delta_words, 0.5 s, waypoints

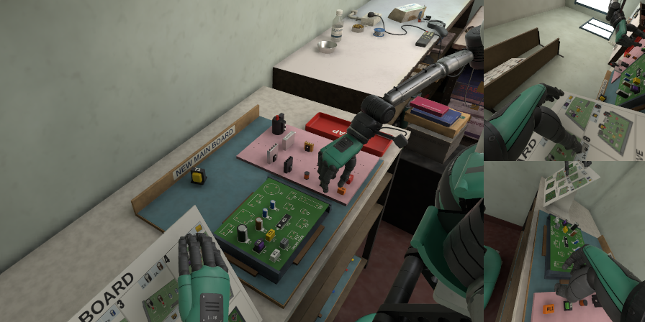R 218 674 717, -6 100 -3, -88 -7 -47, 19, tips 15 23 124, 15 71 126, 6 44 74, -10 40 66, -21 39 59. L -89 545 367, -39 59 71, -18 71 -68, 96, tips 15 12 123, 21 -106 124, 4 -106 125, -13 -107 122, -28 -104 102. Base. Camera 765, -2 63 78, 100 3 0

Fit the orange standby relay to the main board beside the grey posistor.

R right 36 down 20 away 42 ccw 20 open 1t500500500i500500500m500500500r500500500l500500499 L right 0 B500500500
